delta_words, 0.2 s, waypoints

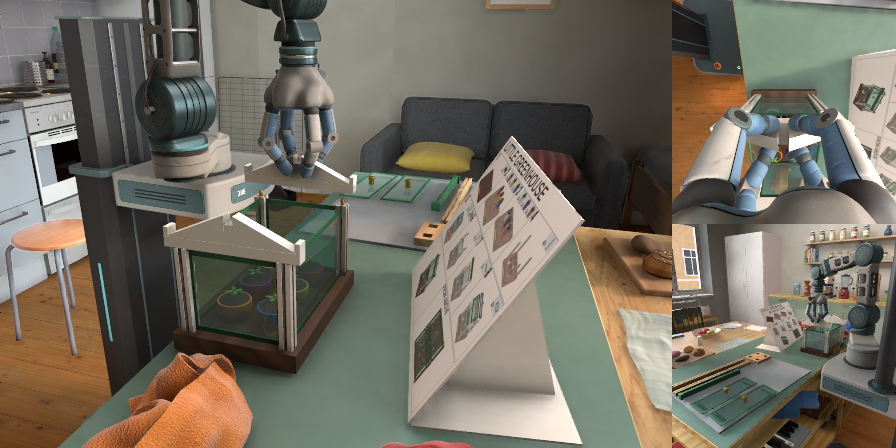R -58 216 868, 0 100 0, 46 0 -89, 25, tips 0 -22 156, 22 0 157, 0 22 157, -23 0 156. Base. Camera 1234, 0 35 94, 100 -1 0

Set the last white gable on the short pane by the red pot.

R right 2 down 9 close 15t500517492i470500482m500470483r527500484 B500500500
